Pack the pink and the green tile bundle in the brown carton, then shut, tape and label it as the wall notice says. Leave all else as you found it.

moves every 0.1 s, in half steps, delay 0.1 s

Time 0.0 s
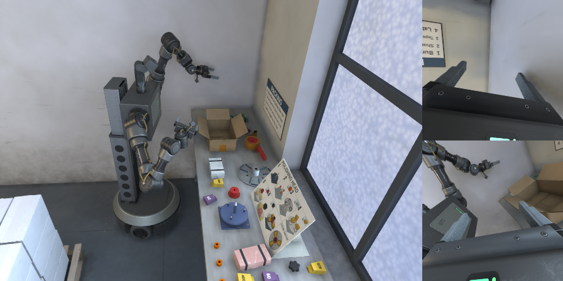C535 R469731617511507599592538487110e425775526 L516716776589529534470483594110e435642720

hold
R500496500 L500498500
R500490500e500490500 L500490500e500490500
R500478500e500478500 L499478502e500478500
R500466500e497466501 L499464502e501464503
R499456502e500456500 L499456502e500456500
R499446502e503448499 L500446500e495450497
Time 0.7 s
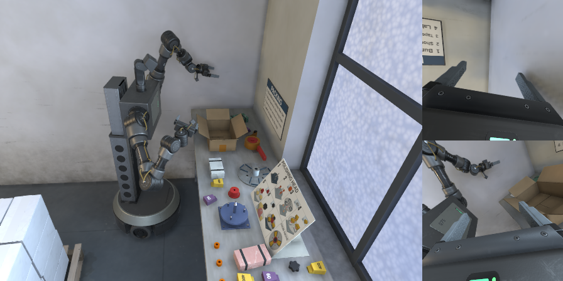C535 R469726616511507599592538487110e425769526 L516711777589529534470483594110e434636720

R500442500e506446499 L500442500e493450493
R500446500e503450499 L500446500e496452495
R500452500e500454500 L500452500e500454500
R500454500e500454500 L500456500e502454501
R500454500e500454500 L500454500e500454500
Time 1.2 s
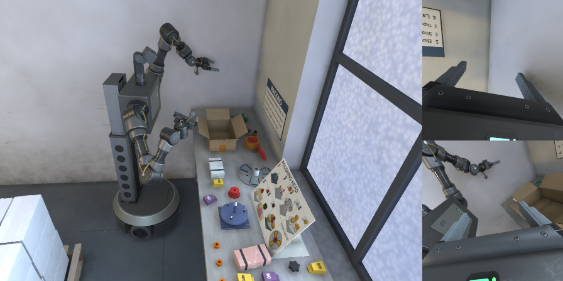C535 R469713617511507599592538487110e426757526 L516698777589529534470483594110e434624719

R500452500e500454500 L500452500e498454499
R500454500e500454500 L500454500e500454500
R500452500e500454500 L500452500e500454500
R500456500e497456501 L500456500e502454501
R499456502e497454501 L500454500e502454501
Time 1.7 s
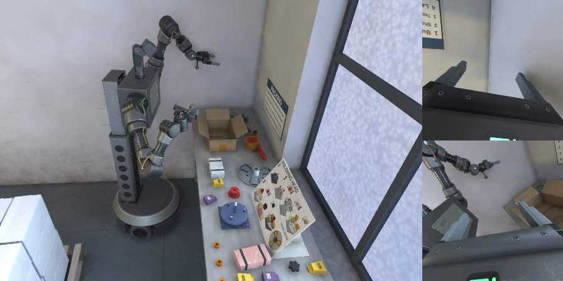C535 R469702616511507599592538487110e426745526 L516687777589529534470483594110e433613719

R499454502e497454501 L500454500e502452501
R500450500e500450500 L499450502e500452500
R500452500e500452500 L500452500e500452500
R500452500e500454500 L500452500e500452500
R500454500e500454500 L500454500e502454501
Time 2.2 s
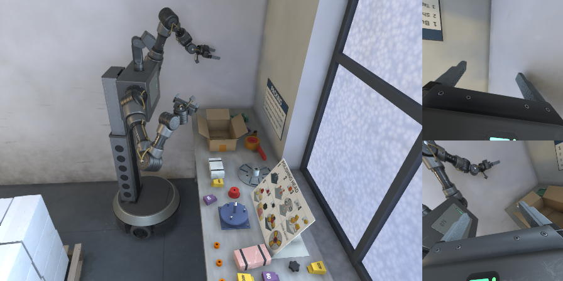C535 R469691617511507599592538487110e426734526 L516675776589529534470483594110e434601719

R500454500e500454500 L499454502e500454500
R500454500e500456500 L500456500e500454500
R500456500e497456501 L500458500e502454501
R498462499e494460501 L500462500e506456506
R499474502e492470502 L499474502e509464508
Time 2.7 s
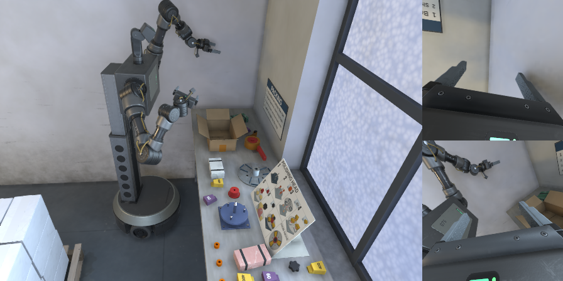C535 R469680617511507599592538487110e426723526 L516665776589529534470483594110e434590720

R499486502 L500486500e506478506
L500496500e502492501
hold
hold
hold
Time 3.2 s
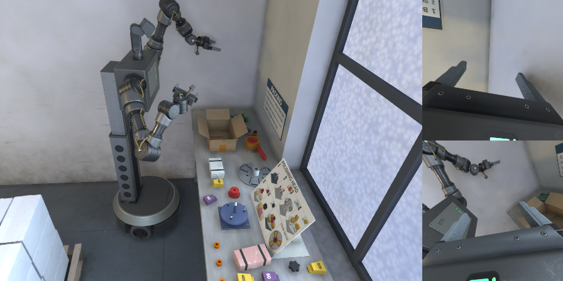C535 R469677617511507599592538487110e425721526 L516662777589529534470483594110e435588720

hold
R508508491494506501500 L515514498505506503500e526512500
R520520477487512501500 L535530497515512507500e558526499
R534538458479520503500 L564552493527520513500e596548495
R546554444471528505500 L583566489540528516500e616568493
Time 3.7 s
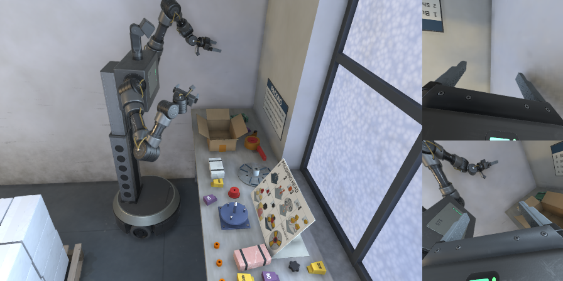C535 R472681613517514597590538478110e422717523 L521667776590530530478473594110e444592720

R553564432465534506500 L594578487556536519500
R554566427463536505500 L594580487570542521500e605580510
R552564426463538505500 L591580487580544523500e601590498
R552562426463538505500 L587576490588546523500e590594489
R551564424462538504500e472440473 L585572486592550519500e579592491
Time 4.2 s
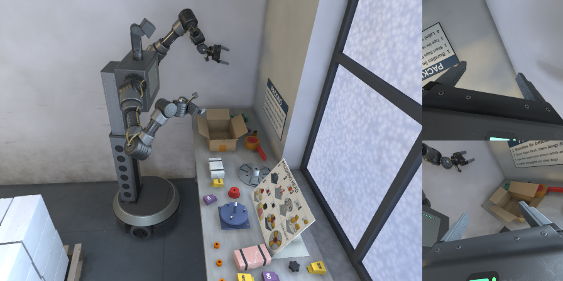C535 R484695597541539582578531446110e414706516 L542684773592533519511430570110e470613720

R551564421463538505500e477442476 L581568488594550517500e566590497
R550562423463540505500e481444481 L576564489594550513500e559590493
R547560423465540503500e498456489 L572560491595548511500e554592490
R547560423463538502500e507462493 L569558492594548508500
R545560422463538502500e518472497 L569558492596548507500
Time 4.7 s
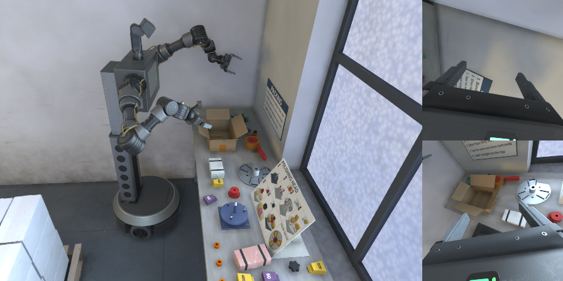C535 R496710578560562550555513418110e411694512 L561700771593536507536407490110e485635718

R545560419463538502500e528480504 L568558491595550504500
R543558421465540503500e536488507 L568556491596550502500e531592501
R541554424466538502500e545494512 L566556493594550501500
R537550431467536503500e549498512 L565554494592550497500
R530538446473528502500e541496510 L563552495589548495500
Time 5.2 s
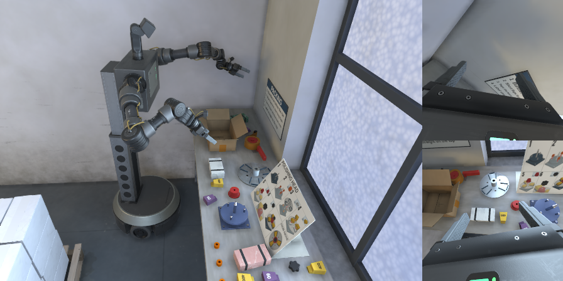C535 R506724559569572509527487405110e419691513 L577715768593538496518448416110e492659718

R519528462481520500500e530494509 L558550494583546493500
R510514480e515496507 L551542495572540491500
R502504494497504501500e508498503 L540532497559532493500
L527520498542522494500
L519512500528514494500
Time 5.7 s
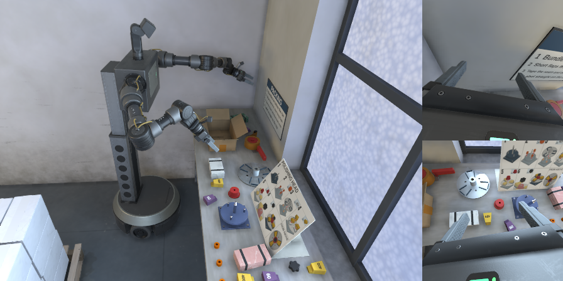C535 R510729552568573493515476404110e422690514 L590726767591539487484506402110e494677722

R500500500 L511504502514508497500
hold
hold
hold
hold
hold
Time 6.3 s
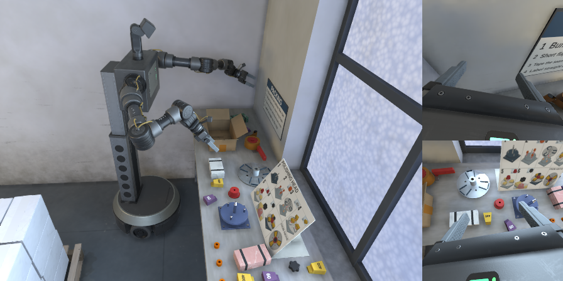C535 R510729552568573493516477404110e422690514 L592727767591539486479515403110e494679723

R510510518497498501460e522502510 L498502499508502498500
R521520537493494503460e548502521 L497504498518506497500
R537536564491490506460e577502532 L498508496534514498500
R547546582489486510460e595496544 L497510498549520498500
R553552596486484510460e608490557 L496514495566528497500
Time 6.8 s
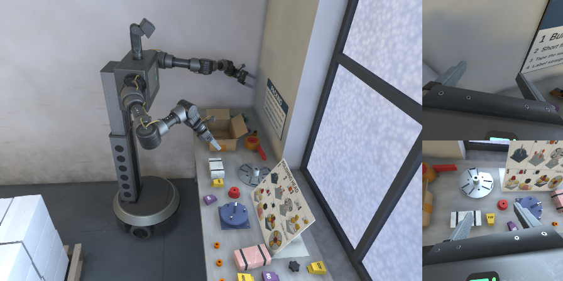C535 R517737565565575493524472407067e435691520 L591728766590541487470539413110e494683720

R552550597486484510460e607482564 L493518493580534494500
R550550601486482510460e603476569 L491520492591540494500
R545550600487482513460e601470576 L489520491599544494500
R543548604487482513469e600462585 L489520491601546494500
R540546604489482514500e593460593 L489522488602550496500
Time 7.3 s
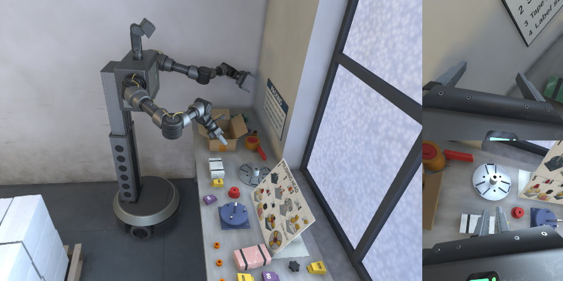C535 R528748587559580494538465414002e460685537 L589732764588546490453584472110e490699714

R536544606489482514500e584480599 L490524489601550498500
R533542609490482515500e574498607 L489522491601552498500
R527542610489480517500 L488524490599554497500
R525538609489480517500 L488522490598556499500
R522538614491480518500 L486524489597556500500
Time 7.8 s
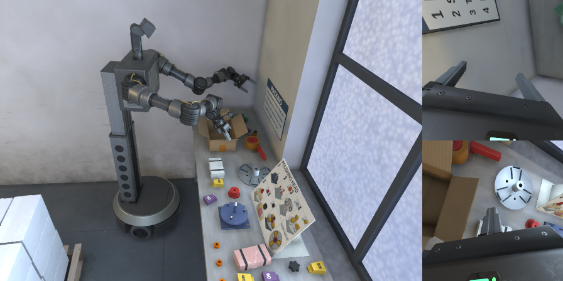C535 R536758613549587494556464425000e478683563 L586738761585553493463568563110e482718715

R518536616492480516500 L486526489596558502500
R515534617494480517500 L486526489595560504500
R513534613494480517500 L486526489594562505500
R514546597495482516500 L487526487591562506500
R515562581496486514500 L485528486591564506500
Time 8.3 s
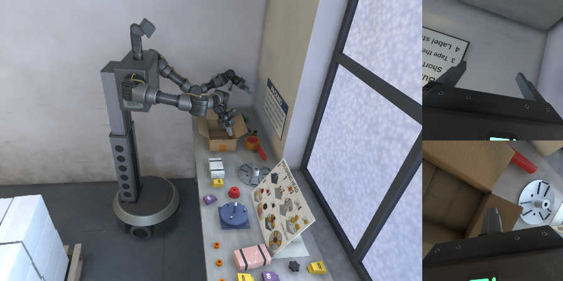C535 R540767640536593496572469438000e486687593 L583745759579561497506497600110e474734725

R515576547497492508500 L485530486590568508500e473536554
R515578517 L484530485589568509500e476528556
R522558488 L485530483588570511500e480520561
R530532476 L483532482588572514500e481516564
R535512475 L480534483585574516500
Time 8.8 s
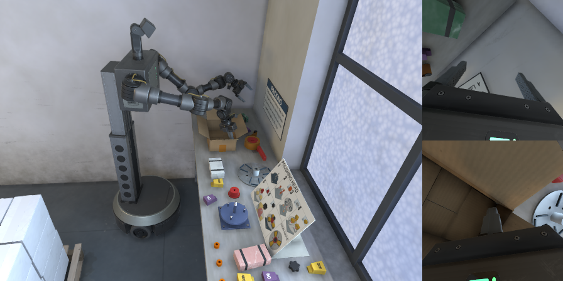C535 R545782644533594496575471441000e485695604 L579752755573568502558437552110e468741740

R539504480 L479538484581574518500
R541500484 L479540482580576520500
R541498484 L477544480579578522500
R540498483 L475546477574580526500
R536498485 L474550474570580531500
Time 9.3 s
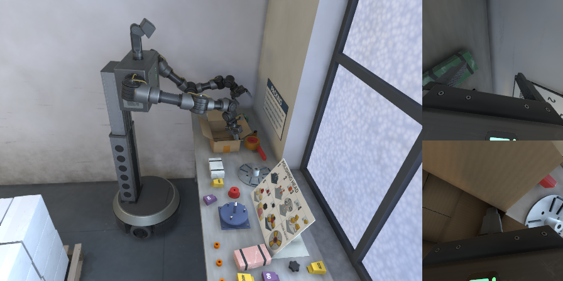C535 R555783640533594496575471441000e485696611 L574763750562578508574445461110e467739753

R516490494 L471552472564576534500
R494478506 L468558472558568535500
R480448506 L464560470547556535500
R474424500 L467560470535542534500
R478418498 L479560477522526526500
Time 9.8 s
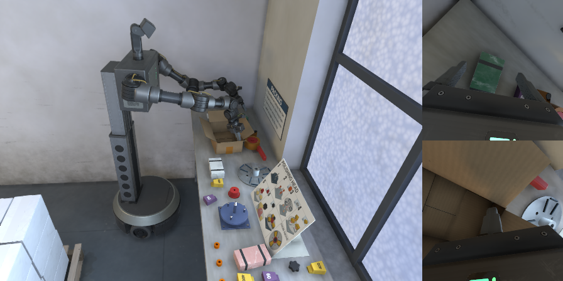C535 R554774640534594496575471441000e486690606 L566777743544588516547493412110e471734754

R482434498 L493556488509514515500
R491462499 L499538497
hold
L500502500500500500500
hold
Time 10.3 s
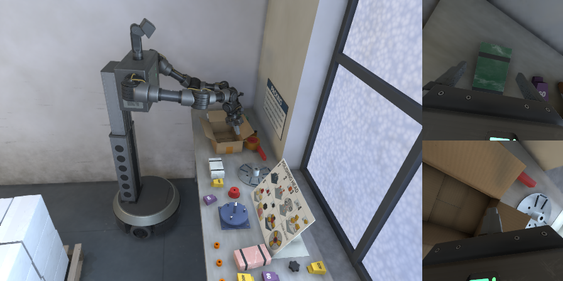C535 R552765640533594496575471441000e487684602 L565785742539590518542500409110e473732753

R498500499
L500508500
L502526501
L505542503
L509552504
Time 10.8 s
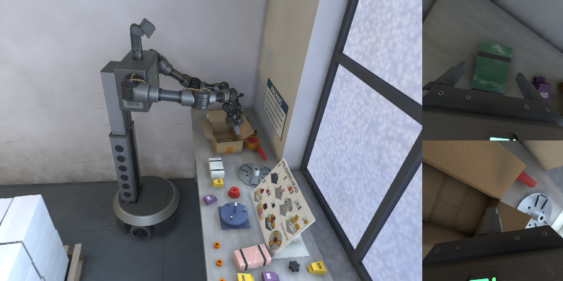C535 R552765640533594496575471441000e487684602 L566789742539590518542500409110e473732753

L511552505
L511550502
L508534503501500498500
L502518501
hold
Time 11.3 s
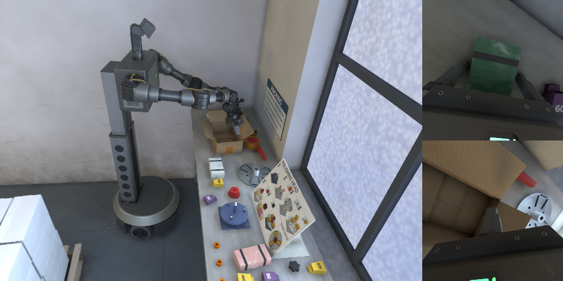C535 R552766640533594496575471441000e487684602 L568799743539590518542500409110e475730750

hold
L500500500500500500460
L500500500500500500460
L500500500500500500460
L500498500500500500460
L500498500500500500460
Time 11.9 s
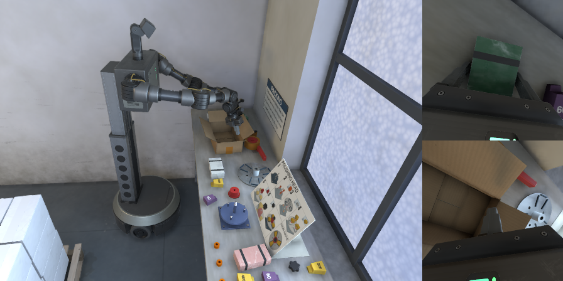C535 R552766640533594496575471441000e487684602 L568799743539590518542500409082e475730750

L500498500500500500490
L500498500500500500490
L500498500500500500490
hold
hold
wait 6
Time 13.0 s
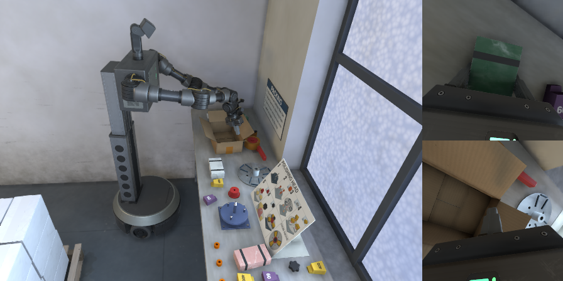C535 R552766640533594496575471441000e487684602 L568799743539590518542500409080e475730750

L498496499
hold
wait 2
R491494480 L498476499
R481488459498502499500 L499452497e496504507
R471478427498504499500 L503422488
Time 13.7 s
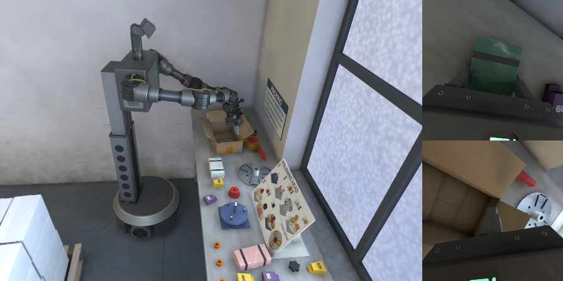C535 R551765637533594495575470441000e487684598 L568796743539590518542500409080e475731751

R459472408496504500500 L504404472
R456470394496506500500e482468391 L509384460
R454470390496506500500e479456396 L511376453e523476467
R454470390496506500500e474446403 L512376448
R455470393496506500500e468454408 L505384444
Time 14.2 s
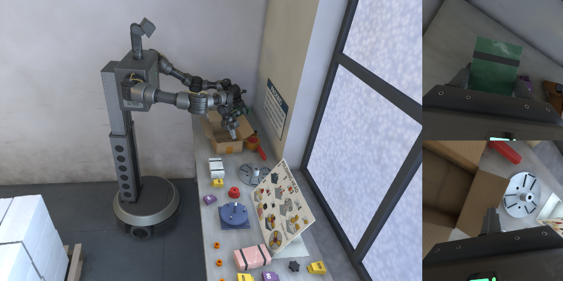C535 R541758612534594491572468439000e482676573 L570771734539590518542500409080e478727746

R455468393496506500500e463460410 L489396429500504500500
R453470392496506500500e456454413 L465418414500508500500
R454470390494506498500e453458418 L443450400500510500500
R454470390494506498500e449468420 L431474396500512500500
R455470393496506500500e443480418 L425494395500512500500
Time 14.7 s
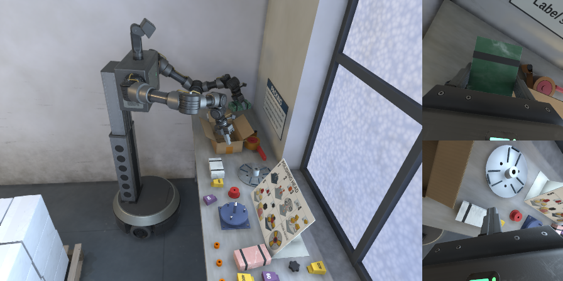C535 R530751586535592485568464437000e472666552 L562754714541590516536500407080e476731729

R455470393496506500500e437482420 L424506397500514500500
R456470394494506498500e435470427 L424520397499514502500
R455470393494506498500e432466432 L423528398499514502500
R455470395496506500500e428474435 L425540402500514500500
R456470398496506500500e427482439 L429544407500512500500
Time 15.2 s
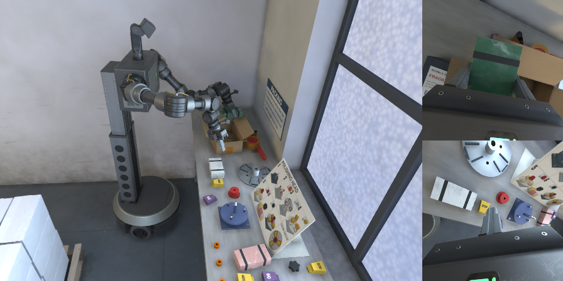C535 R520744560535591480565461435000e456660534 L544760690542590511526500403080e464742714

R463476417496504500500 L443540423500510500500
R472482439 L457528441500508500500
R487490468498502499500 L476516470
L490506489499502502500
hold
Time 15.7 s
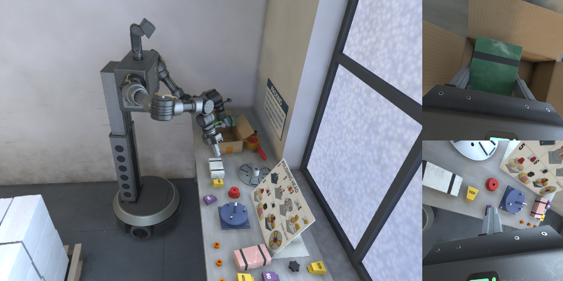C535 R514740547535591478563459434000e446659526 L535767678543590509520500402080e458746711

hold
hold
L497516501500502500500
L499540502
L501570503
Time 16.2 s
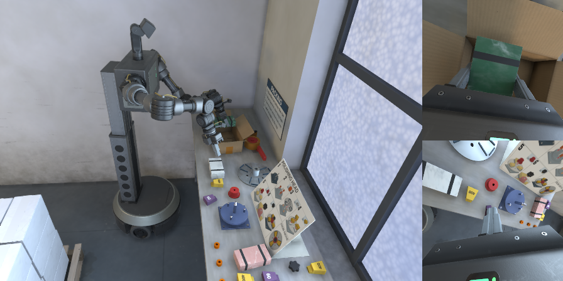C535 R514740547535591477563459434000e446659526 L535771678542590509519500402080e459747713

L502584501
R499500502 L499590502
L497586501
L497568501
L499548502
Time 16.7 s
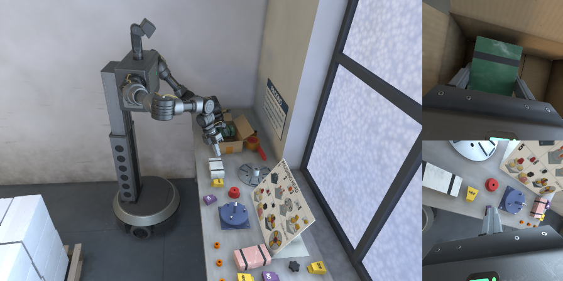C535 R514740547535591477563459434000e446659526 L535791678542590509520501402080e463746727

L499534502
L498528499500500500512
L498518499
hold
hold
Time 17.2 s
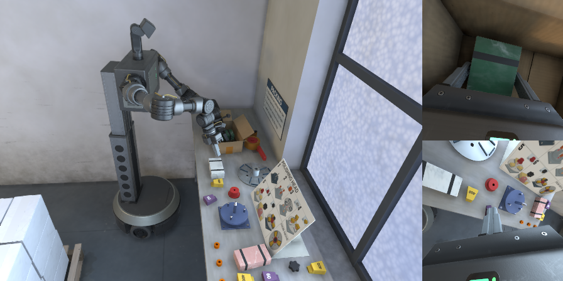C535 R514740547535591477563459434000e446659526 L535797678543590509519500402092e464745729

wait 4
L499500502
hold
hold
hold
L500480500
L500456500
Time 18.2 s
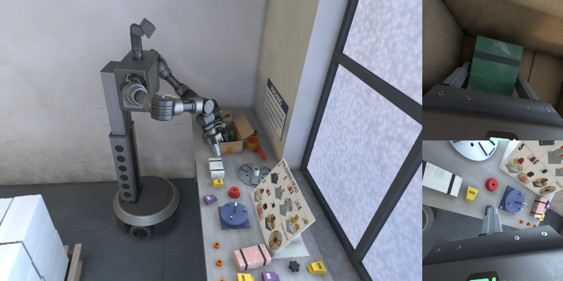C535 R514740547535591477563459434000e446659526 L535797679542590509519501402092e464745729

L499430497
L499416497
L500398496500502500500
L504394486498506499500
L513414454494518491500
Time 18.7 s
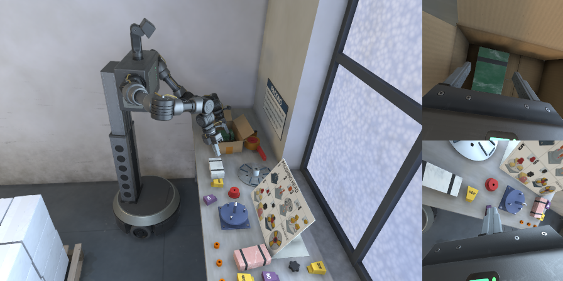C535 R514740547535591477563459434000e446659526 L535776677543590507517499402092e460747717

L522442414491532485500
L526462389490540479500
L522466381490542479500
L513462380491542480500
L503452381494540480500
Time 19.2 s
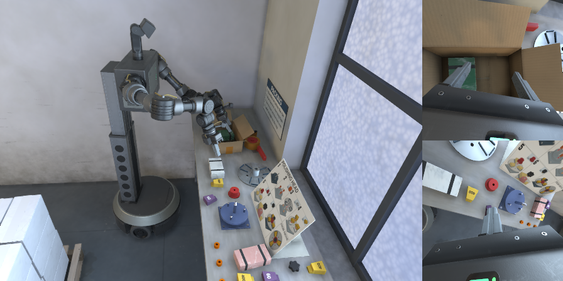C535 R514740547535591477563459434000e446659526 L540764653555582486487492401092e470737716

L494440387497536479500e528458478
L486432392499532480500
L481428400499530483500
L479426406501526484500
L481436426501520487500
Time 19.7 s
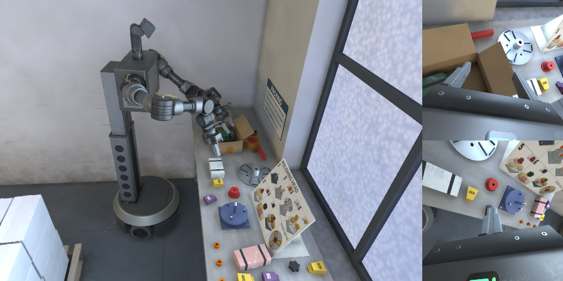C535 R514740547535591477563459434000e446659526 L537748627561573470460496408092e475727707

L485452445501514491500
L492474471500508496500
hold
hold
hold
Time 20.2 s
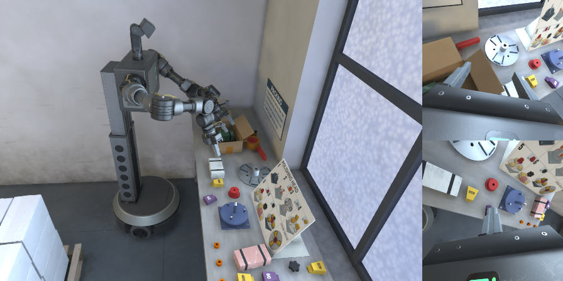C535 R514740547535591477563459434000e446659526 L536742620562571466454498411092e476722703

hold
hold
B500500495
B500500487
B500500476
R498500496 L498498496 B500500467
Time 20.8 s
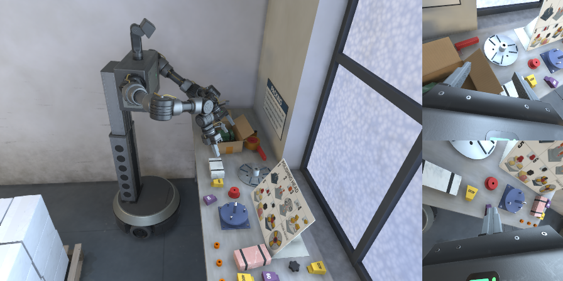C535 R512740544535591476561459433000e441659524 L535742617561571465452498412092e478723700

R496500495 B500500458
B500500450
L497500498 B500500443
R497498501 B500500436
B500500429
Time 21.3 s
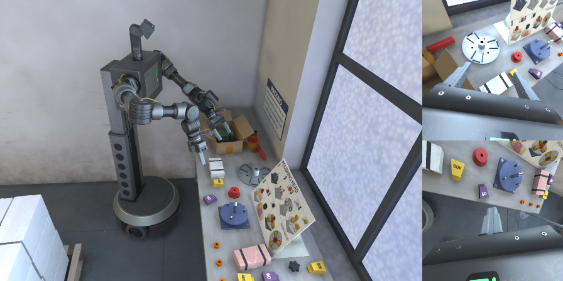C535 R488740523530591471549459423000e413659515 L523742590554571455438498422092e481722681

L498500499500502500500 B500500423
B500500419
L498498499 B500500418
B500500416
R499498502 B500500415
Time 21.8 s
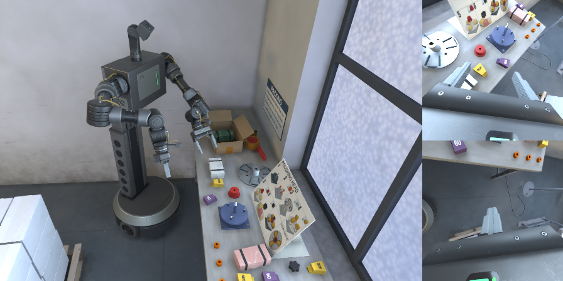C535 R442740498521591464525459412000e367659512 L495742552539571441418498443092e481722651

B500500416
B500500417
B500500419
B500500424
B500500429
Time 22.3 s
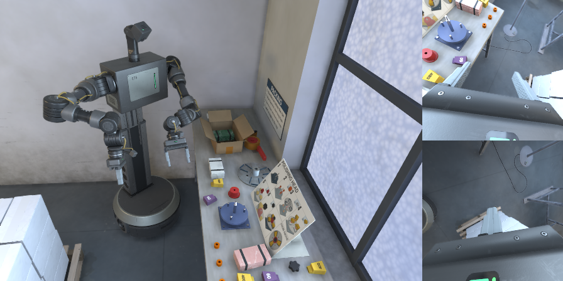C535 R388740487509591459498459409000e321659522 L455742523520571432405498470092e471722622

R503498502 B500500434
B500500442
B500500449
L503500502 B500500458
R504500500 B500500467
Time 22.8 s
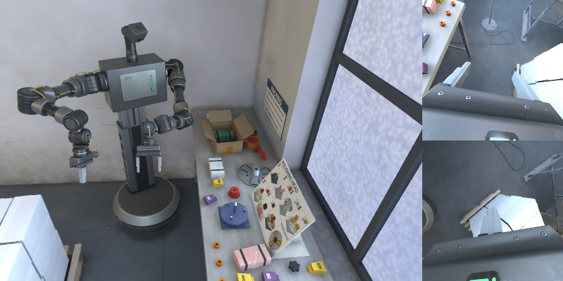C535 R349740489500591458479459411000e293659537 L422742510505571430400498491092e459722604

B500500476
L504500500 B500500485
R504498500 L506500502500498500500
L504500500
hold
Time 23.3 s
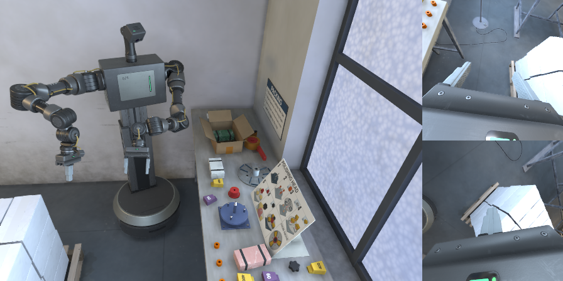C535 R338740491498591458473459413000e287659541 L412742508501571429400498497092e456723600

hold
hold
hold
B501500500
B507500500
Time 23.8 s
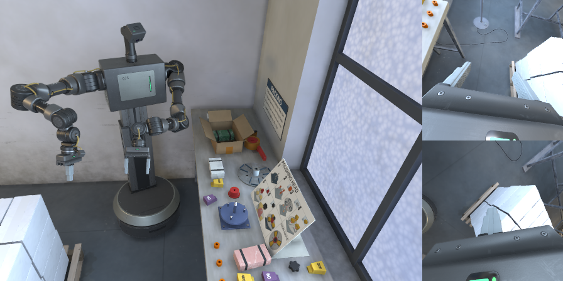C535 R338740491497591458473459413000e287659540 L413742508501571429400498497092e456722600

B517500500
B527500500
B538500500
B547500501
B555500501
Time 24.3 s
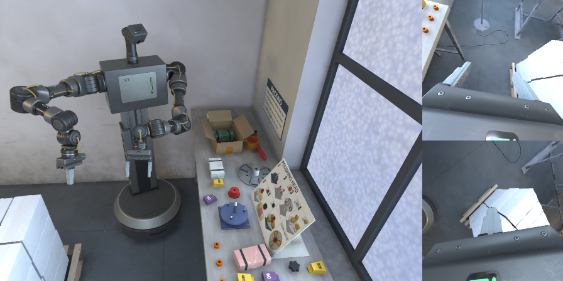C535 R344740480498591458473459413000e294659527 L418742497501571429400498497092e463722586

B561500501
B565500500
B569500500
B570500501
B569500501
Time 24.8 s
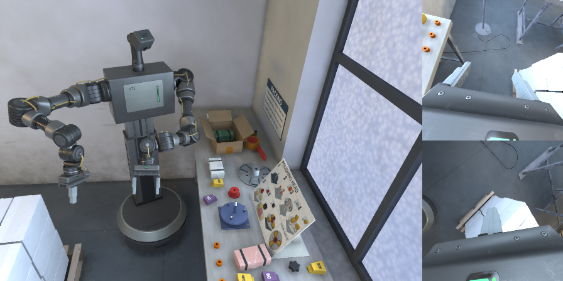C535 R359740450498591458473459413000e309659496 L433742467501571429400498496092e478722556

B568500501
B564500500
B558500501
B551500501
B543500501
